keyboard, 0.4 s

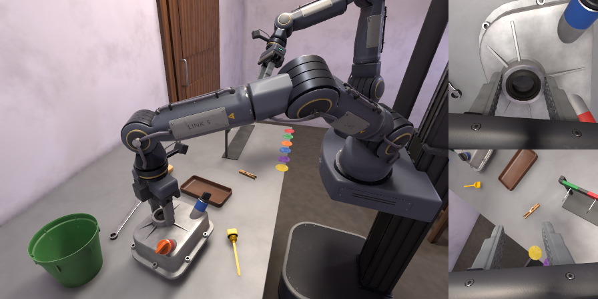R 135 218 868, -38 77 -52, -31 42 85, 44. L -152 421 417, 2 100 2, 74 -1 -68, 49. Camera 532, 0 50 86, 100 1 0

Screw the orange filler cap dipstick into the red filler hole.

L> a1 f31 s2 e2 x10
